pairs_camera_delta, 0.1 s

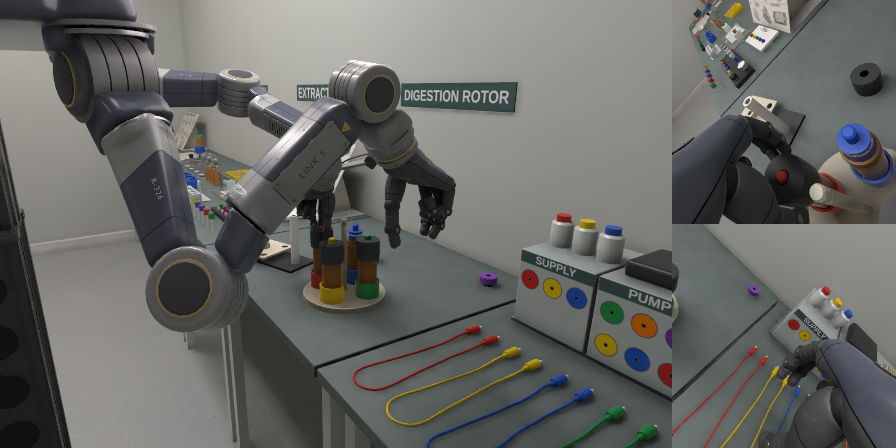R 115 14 687, 1 96 29, 78 -19 59, 57, tips 15 10 124, 24 83 125, 6 83 125, -10 40 66, -21 39 60. L -32 16 1050, 1 96 28, 29 27 -92, 55, tips 15 -11 124, 24 -81 125, 6 -82 125, -10 -40 65, -22 -39 59. Base. Camera 1245, -1 -96 -29

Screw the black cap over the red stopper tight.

R: position x=+0 y=+1 z=+0 grip=-1 thumb thumb_x=+0 thumb_y=+0 thumb_z=+0 index index_x=+1 index_y=+0 index_z=+0 middle middle_x=+0 middle_y=+0 middle_z=+0 ring ring_x=+0 ring_y=+0 ring_z=+0 little little_x=+0 little_y=+0 little_z=+0 | L: position x=+0 y=+0 z=+1 rotation rx=-0.2 ry=-23.5 rz=-7.0 grip=-9 thumb thumb_x=+0 thumb_y=-4 thumb_z=+0 index index_x=+0 index_y=+4 index_z=+0 middle middle_x=+0 middle_y=+4 middle_z=+0 ring ring_x=+0 ring_y=+0 ring_z=+2 little little_x=+1 little_y=+1 little_z=+1 | base forward=+0 left=+0 turn_left=+0.0
